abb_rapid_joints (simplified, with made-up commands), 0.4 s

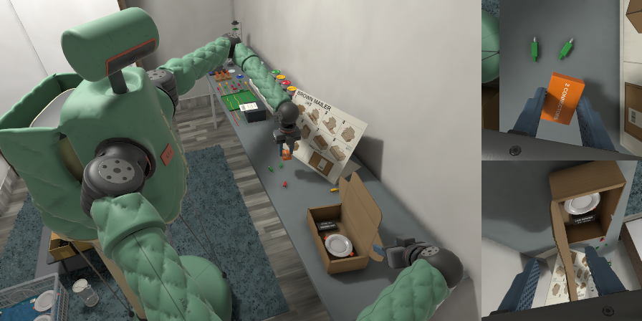R joints 64 53 -67 94 116 -72 -68, 801 -234 208, -11 71 -69, -99 -15 0, 56. L joints 87 68 -107 129 76 -76 -12, 563 316 123, -1 1 -100, 97 25 0, 39. Torso joints 732. Base. Camera 424 -737 989, -5 76 -65, 100 2 -5
T_ROB_R: MoveAbsJ [64.0,52.9,-66.9,93.6,116.3,-71.9,-67.8], v10, fine, tool0;
T_ROB_R: g_MoveTo 55.5;
T_ROB_L: MoveAbsJ [87.4,67.9,-107.1,129.4,76.2,-76.0,-12.1], v10, fine, tool0;
T_ROB_L: g_MoveTo 38.5;
Set_torso [732.0];
Set_base [0.0,0.0,0.0];

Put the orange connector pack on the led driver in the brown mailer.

T_ROB_R: MoveAbsJ [64.0,52.9,-67.0,93.8,116.2,-71.8,-67.7], v10, fine, tool0;
T_ROB_L: MoveAbsJ [87.0,53.2,-105.5,124.3,77.6,-76.1,-4.5], v400, fine, tool0;
T_ROB_L: g_MoveTo 36.0;
Set_torso [733.7];
Set_base [-0.2,0.1,0.0];
